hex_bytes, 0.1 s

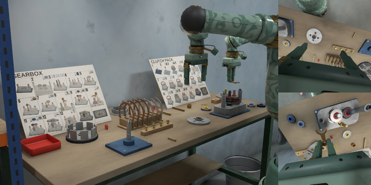R 508 302 1684, 0 100 -2, -76 -1 -65, 17. L 252 248 1362, -1 100 0, -74 0 -67, 110. Base. Camera 466, 0 22 98, 100 0 0

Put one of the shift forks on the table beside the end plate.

7D76E58477FE80365EFF5802802805800800800000800800800
